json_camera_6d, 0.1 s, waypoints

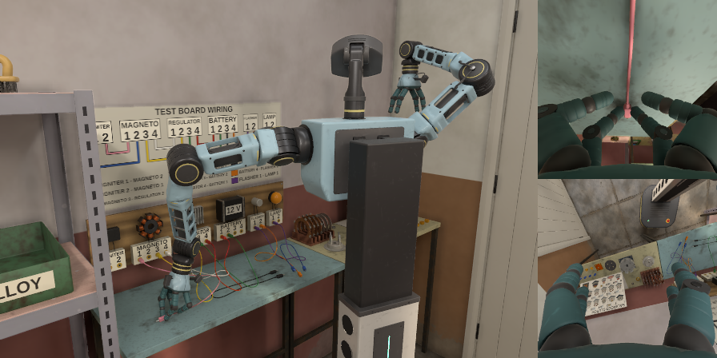R 540 -272 1507, 1 98 22, -93 9 -37, 112, tips 19 -66 131, 19 66 131, -19 66 131, -19 -66 131. L -312 425 1220, -24 97 -3, 71 15 -69, 29, tips 19 23 109, 19 -23 109, -19 -11 133, -19 12 133. Base. Camera 692, -1 -98 -22
{"right": {"position": [0.540, -0.272, 1.507], "rotation": [0.378, 0.197, -0.905, -0.926, 0.089, -0.368], "gripper": 0.112, "thumb": [0.019, -0.066, 0.131], "index": [0.019, 0.066, 0.131], "middle": [-0.019, 0.066, 0.131], "ring": [-0.019, -0.066, 0.131]}, "left": {"position": [-0.312, 0.425, 1.220], "rotation": [0.668, 0.187, 0.721, 0.706, 0.147, -0.692], "gripper": 0.029, "thumb": [0.019, 0.023, 0.109], "index": [0.019, -0.023, 0.109], "middle": [-0.019, -0.011, 0.133], "ring": [-0.019, 0.012, 0.133]}, "base": [0.000, 0.000, 0.000]}

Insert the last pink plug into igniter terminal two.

{"right": {"position": [0.540, -0.272, 1.506], "rotation": [0.378, 0.197, -0.905, -0.926, 0.088, -0.368], "gripper": 0.112, "thumb": [0.019, -0.066, 0.131], "index": [0.019, 0.066, 0.131], "middle": [-0.019, 0.066, 0.131], "ring": [-0.019, -0.066, 0.131]}, "left": {"position": [-0.318, 0.396, 1.218], "rotation": [0.734, 0.202, 0.648, 0.628, 0.162, -0.761], "gripper": 0.030, "thumb": [0.019, 0.023, 0.109], "index": [0.019, -0.024, 0.109], "middle": [-0.019, 0.006, 0.125], "ring": [-0.019, -0.005, 0.127]}, "base": [0.000, 0.000, 0.000]}
